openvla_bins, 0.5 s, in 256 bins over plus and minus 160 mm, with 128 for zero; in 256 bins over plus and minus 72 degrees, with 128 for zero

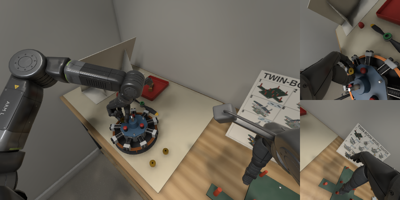R 241 131 309, 8 73 68, 67 -54 51, 96, tips 15 -12 123, 21 106 124, 4 106 125, -13 107 122, -28 104 102. L -120 83 602, 3 87 49, 78 29 -56, 19, tips 14 -29 125, 24 -62 126, 7 -64 126, -10 -40 66, -21 -39 60. Base. Camera 1398, -8 -73 -68

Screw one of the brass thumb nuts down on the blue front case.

128 128 128 128 128 128 255 128 128 128 128 128 128 128 128 128 128 128 128 128 128 128 128 128 128 132 166 164 7 129 120 126 127 130 127 128 132 126 128 128 125 128 128 125 128 128 128
